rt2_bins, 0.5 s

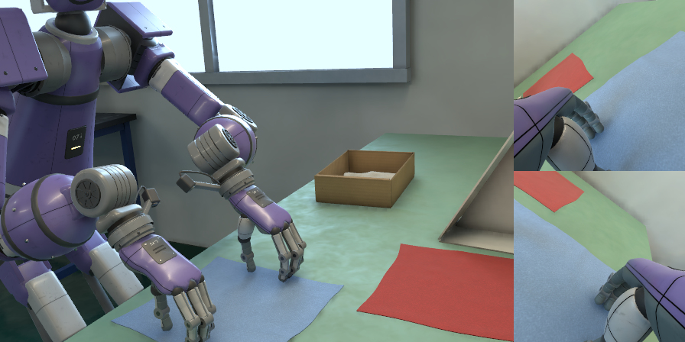R 546 -290 818, 0 0 -100, 100 -7 0, 50, tips 15 14 124, 21 79 125, 4 80 125, -13 80 122. L 562 -82 818, 0 0 -100, -100 8 0, 52, tips 15 -13 124, 21 -80 125, 4 -80 126, -13 -81 122. Base. Camera 1021 -817 1228, -51 82 -27, 85 51 -8

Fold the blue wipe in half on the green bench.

0 128 128 124 128 128 128 122 128 128 128 128 128 128 128 128 128 128 128 128 128 128 124 128 128 128 117 128 128 128 128 128 128 128 128 128 128 128 128 128 128 128
